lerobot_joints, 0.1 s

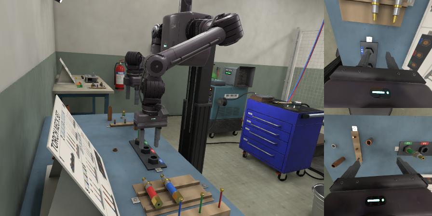R joints 9 -6 -45 104 6 -115 40, 371 60 183, 0 0 -100, 0 100 0, 110. L joints 83 67 -112 84 -61 1 12, 451 436 105, 0 -2 -100, 100 -9 0, 46. Torso joints 829. Base. Camera 785 1077 434, -49 -83 -25, -87 49 8
{"right_j1.pos": 9.4, "right_j2.pos": -5.9, "right_j3.pos": -45.4, "right_j4.pos": 104.2, "right_j5.pos": 6.0, "right_j6.pos": -115.0, "right_j7.pos": 40.2, "right_grip.pos": 100, "left_j1.pos": 83.3, "left_j2.pos": 67.1, "left_j3.pos": -112.1, "left_j4.pos": 84.3, "left_j5.pos": -61.4, "left_j6.pos": 0.8, "left_j7.pos": 12.4, "left_grip.pos": 42, "t1.pos": 829.3, "forward.pos": 0.0, "left.pos": 0.0, "turn_left.pos": 0.0}

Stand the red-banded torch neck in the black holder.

{"right_j1.pos": 9.4, "right_j2.pos": -5.9, "right_j3.pos": -45.4, "right_j4.pos": 104.2, "right_j5.pos": 6.0, "right_j6.pos": -115.0, "right_j7.pos": 40.2, "right_grip.pos": 100, "left_j1.pos": 83.1, "left_j2.pos": 61.7, "left_j3.pos": -114.5, "left_j4.pos": 77.0, "left_j5.pos": -62.8, "left_j6.pos": -11.7, "left_j7.pos": 11.8, "left_grip.pos": 42, "t1.pos": 829.3, "forward.pos": 0.0, "left.pos": 0.0, "turn_left.pos": 0.0}
